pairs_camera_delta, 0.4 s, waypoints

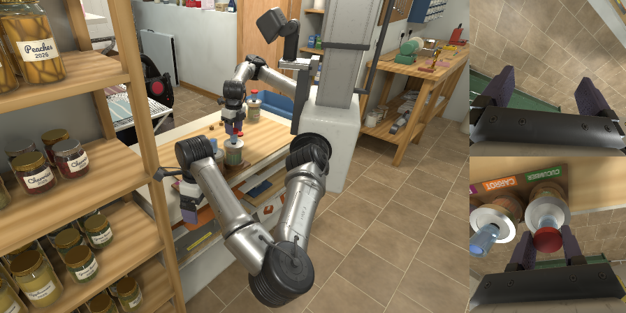R -5 -114 1172, -1 83 55, 70 -39 60, 41. L -98 134 759, 0 83 56, 32 -52 79, 94. Base. Camera 756, 0 -83 -56

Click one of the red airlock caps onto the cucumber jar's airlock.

R: position x=+0 y=+0 z=+0 rotation rx=+0.1 ry=+0.1 rz=-0.1 grip=+15 | L: position x=+0 y=+0 z=+0 | base forward=+0 left=+0 turn_left=+0.0
